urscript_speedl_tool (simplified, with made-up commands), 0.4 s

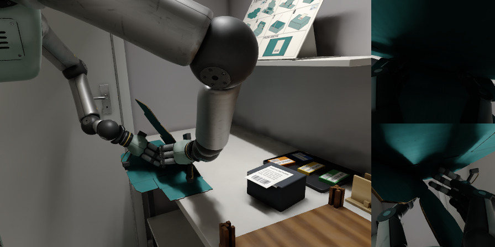R -57 333 819, -43 39 81, -90 -13 -42, 68, tips 0 -43 144, 23 43 147, 0 43 147, -23 43 147. L -118 380 911, 76 61 22, -37 14 92, 101, tips 0 60 144, 23 -59 146, 0 -58 146, -23 -58 146. Base. Camera 1186, -1 26 97, 100 6 0

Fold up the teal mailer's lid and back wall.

right: speedl(in_tool([-0.030, -0.053, -0.002, -0.01, 0.01, 0.69]), a=5)
right: rq_move(118)
right: set_thumb([0.000, 0.000, 0.000])
right: set_index([0.000, 0.000, 0.000])
right: set_middle([0.000, 0.000, 0.000])
right: set_ring([0.000, 0.000, 0.000])
left: speedl(in_tool([0.000, 0.000, 0.000, 0.00, 0.00, 0.00]), a=5)
left: rq_move(82)
left: set_thumb([0.000, -0.003, 0.001])
left: set_index([0.000, 0.005, 0.001])
left: set_middle([0.000, 0.000, 0.000])
left: set_ring([0.000, 0.000, 0.000])
set_base([0.000, 0.000, 0.000])
